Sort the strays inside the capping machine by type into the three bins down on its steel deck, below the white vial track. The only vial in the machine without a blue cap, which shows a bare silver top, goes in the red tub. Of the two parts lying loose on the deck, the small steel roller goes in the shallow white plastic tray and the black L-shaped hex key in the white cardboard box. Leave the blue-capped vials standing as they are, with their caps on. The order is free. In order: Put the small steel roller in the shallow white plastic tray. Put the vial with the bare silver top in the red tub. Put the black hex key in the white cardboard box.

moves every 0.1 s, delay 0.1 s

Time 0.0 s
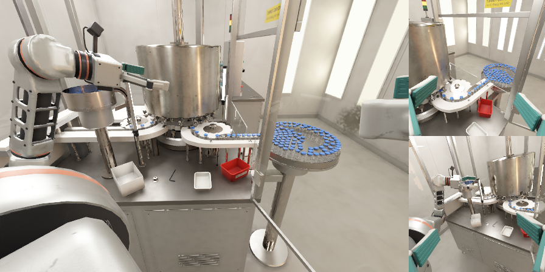C527 R543511292437524574576499564144e638555217 L462522395569525567565518426144e387583335

hold
R500502500 L500502500
R500506500e500506500 L500506500e500506500
R500513500e501513501 L501513500e500513501
R501521501e501521503 L501521501e501520501
R501528502e502528503 L501529501e501527501
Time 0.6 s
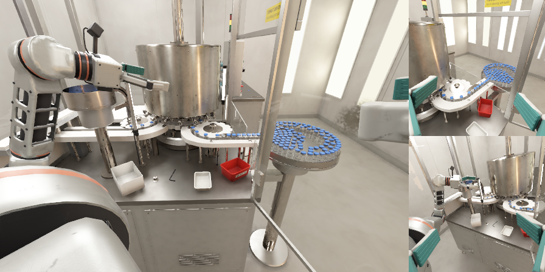C527 R543511292438524574576499564144e638556217 L462523395569525567565518426144e387584335

R501534502e503534503 L501535502e502533500
R501537502499500501500e504536504 L501538502499500501500e503536500
R502533502e504533506 L501534502e503532502
R502530502e505530507 L502530501e503529503
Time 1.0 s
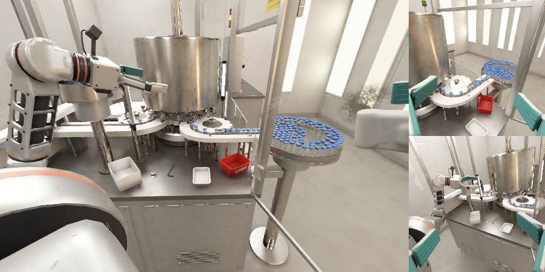C527 R542513291437524574576500564144e637557217 L460524394569526567565518426144e386585334

R502529501e505529508 L502529501e503528503
R501529501e506529509 L502530501e503529503
R501530501e506529511 L501530502e504530503
R501529501e507528512 L501530502e504530504
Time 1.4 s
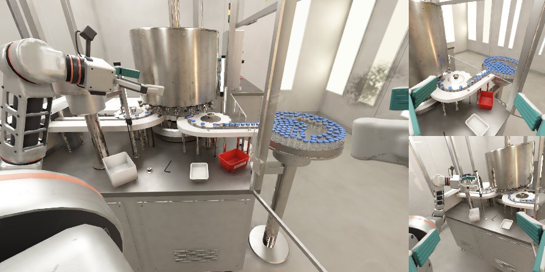C527 R540513289437524574577501564144e636557216 L458525391569527567565518426144e384585331

R501529501499500501500e507528514 L501529501499500500500e505529505
R501529501e508527514 L501529500e505530504
R501528501e508526515 L500528500e505529504
R500527500e508524516 L500527500e505529504
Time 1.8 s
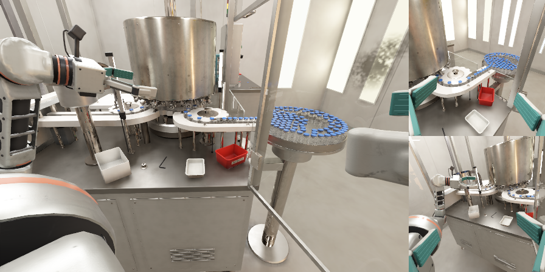C527 R536513284437524574577502564144e634557215 L454525387569527567565518426144e381586328

R499526500e508523518 L499526500e506529505
R499525499e509521519 L499525500e506529505
R499524499e509520521 L499523499501500500500e506528506
R502522502e509520521 L498517498e506524508
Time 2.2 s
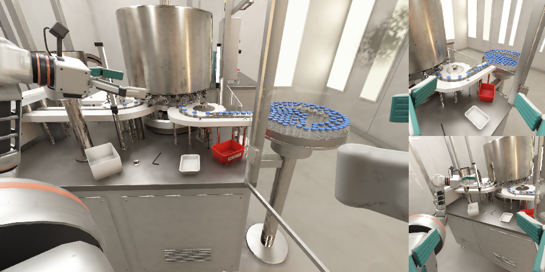C527 R529512277437524574577502564144e631555216 L447524380569527567565517426144e377587323

R504519504499500501500e506518516 L498510497501500499500e505517507
R503511503 L498502497
L498500497501500499500
hold
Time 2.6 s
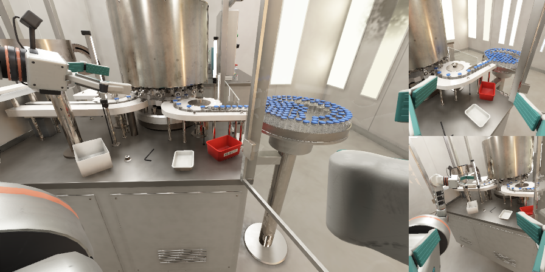C527 R525510273437524574577503564144e628551215 L442520374569526567565518426144e373583319

R501502501 L500502500
hold
hold
L494516508496500503460
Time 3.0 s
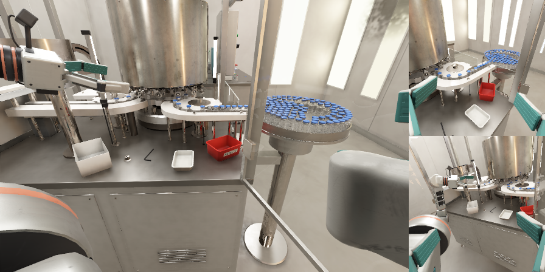C527 R525510273437524574577503564144e628552215 L442519374569525568565518426144e373584319

L488532516492499506460
L482548524487497508460
L479556527485496510460
L477560528484496511460
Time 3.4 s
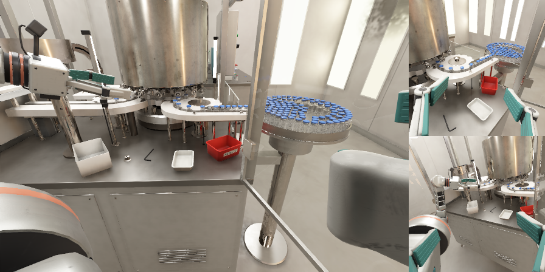C527 R526510273437524574577503564144e628552215 L438529379566535566565515426098e372585315

L476562529484496511460
L476562529484496511482
L476562529484496511500
L476562529484496511500
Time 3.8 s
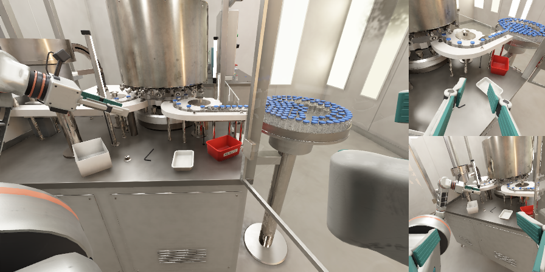C527 R526510273437524574577503564144e628552215 L431547387560552561567510426046e369585311

L476562529484496512500
L475562530484495512500
L475562529484495512500
L475561529484495511500
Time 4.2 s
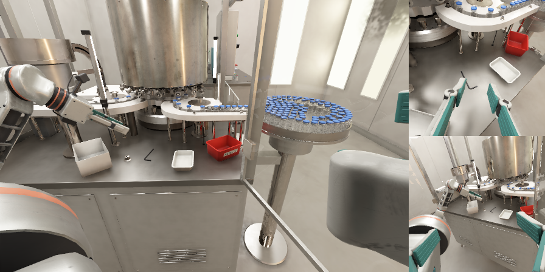C527 R526510273437524574577503564144e628552215 L424567397550569552569505427046e366582309

L476559528484496511500
L479553524486496510500e502485514
L483543520489497508500
L489528512493498506500
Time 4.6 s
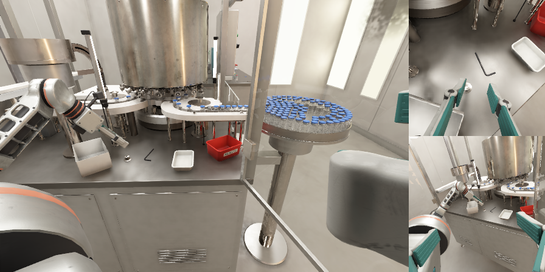C527 R526510273437524574577503564144e628552215 L415588407538584539572500430046e366575313

hold
L498505502
hold
hold
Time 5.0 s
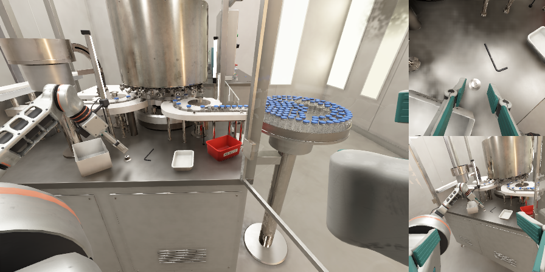C527 R525510273437524574577503564144e628552215 L413593409534587536572500431046e366574314

hold
L504512504
L507523507
L508530508
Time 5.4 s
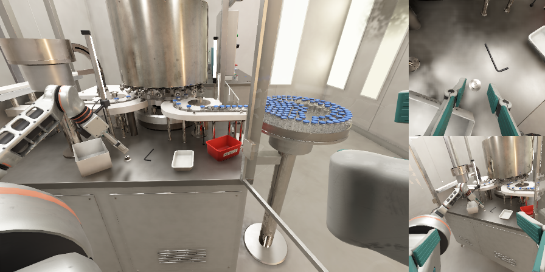C527 R525510273437524574577503564144e628552215 L414595410534587536572500431046e366574315

L506529507
L504523504
L503517503
hold
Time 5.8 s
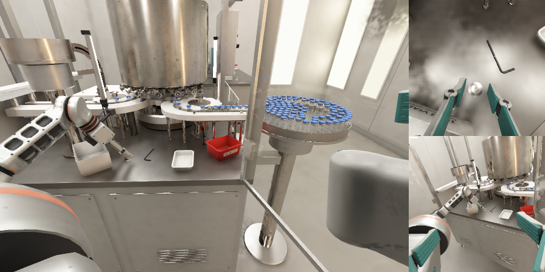C527 R525510273437524574577503564144e628552215 L416603412534587536572500431046e367576314

hold
L500502500
hold
L500501500500500500474
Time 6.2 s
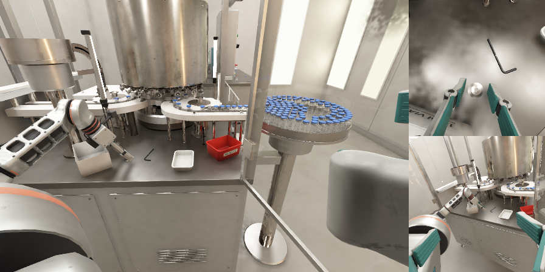C527 R525510273437524574577503564144e628552215 L416605412534587536572500431046e367577314

L500500500
hold
hold
hold
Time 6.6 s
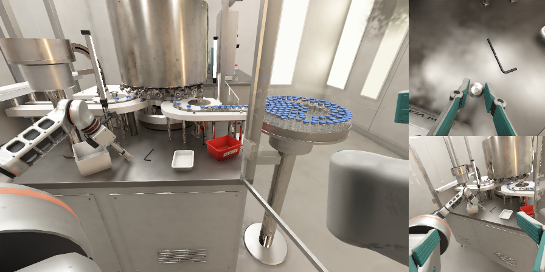C527 R525510273437524574577503564144e628552215 L416605412534587536572500431030e367577314

hold
L499493499
L497482496
L494471494
L492465491
L493469492
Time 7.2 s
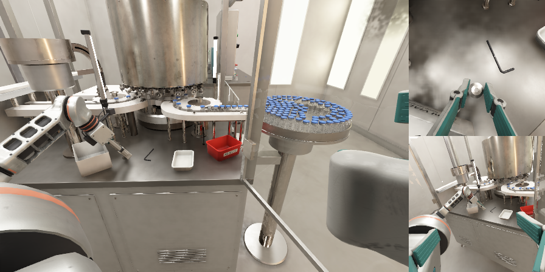C527 R525510273437524574577503564144e628552215 L415599411534587536573500431030e366575314

hold
L498491498
hold
hold
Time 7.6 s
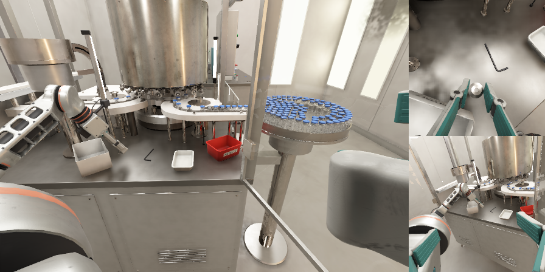C527 R525510273437524574577503564144e628552215 L413593409534587536572500431030e366573314

hold
L516500499500504500500
L534500498500508500500
L552500498500513500500
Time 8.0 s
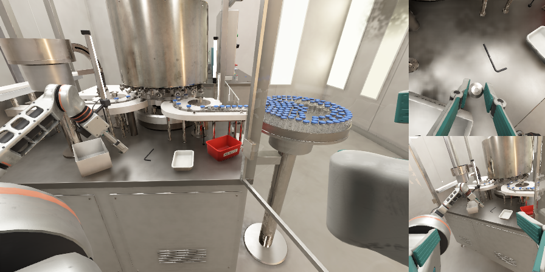C527 R525510273437524574577503564144e628552215 L415593409535587535571500430030e366573315

L561500497500515499500
L566500497500517499500
L568500496500517499500
L568500496500518499500
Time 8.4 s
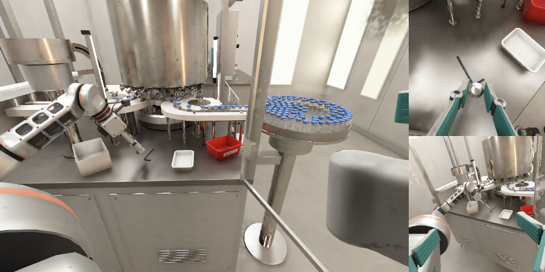C527 R525510273437524574577503564144e628552215 L435593408540587529558500419030e369569321

L568500495500518499500
L568500496500518499500
L568500496500517499500
L565500496500516499500
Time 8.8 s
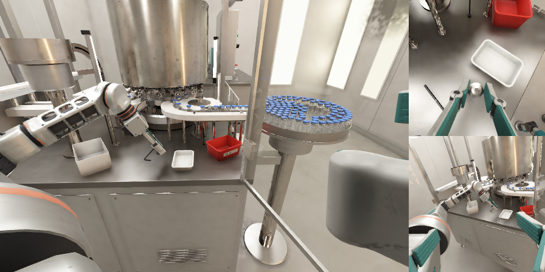C527 R525510273437524574577503564144e628552215 L457593407545587520541500409030e374560331

L559501497500515499500
L546506498501512499500
L532513498501508499500
L517521499
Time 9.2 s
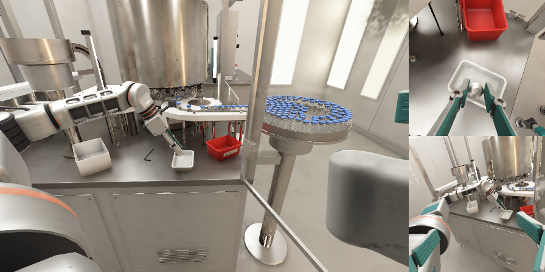C527 R525510273437524574577503564144e628552215 L475594406547587513526500403030e382545340

L508526500500502499500
L502526500
L500520500
L500512500
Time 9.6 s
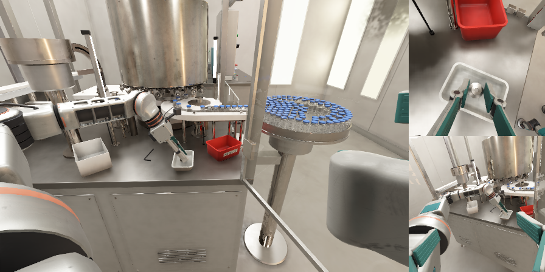C527 R526510273437524574577503564144e628552215 L478603406548587511523500403030e385544341

L500506500500500500510
L500502500500500500508
hold
L500500500
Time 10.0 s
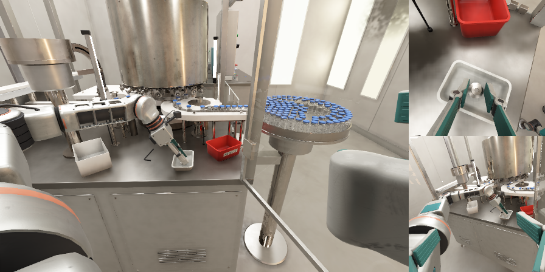C527 R526510273437524574577503564144e628552215 L478604406548587511523500403038e385544341

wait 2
L501486500
L502471501500500499503
L508453503501499498500
L514444506501499496500
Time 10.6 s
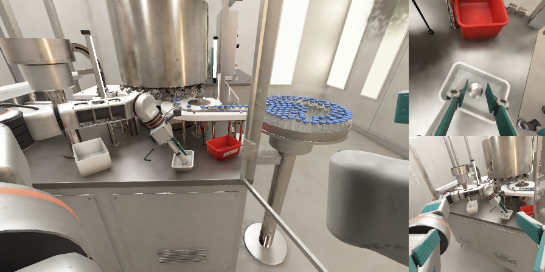C527 R525510273437524574577503564144e628552215 L479599406549587512523500403040e385543341

L520438509502499495500
L524437513502499493500
L526437517502498493500
L526439521502498492500e522472510
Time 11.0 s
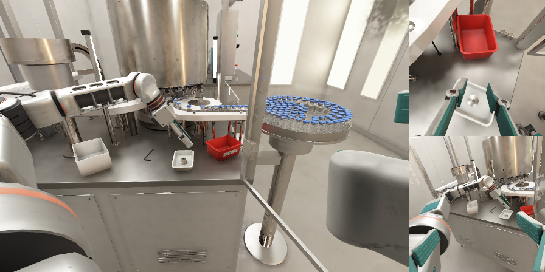C527 R525510273437524574577503564144e628552215 L484582409553584514525500403042e388537343

L526441528502498492500
L525446534502498492500
L526452542502498492500
L527460549503498492500
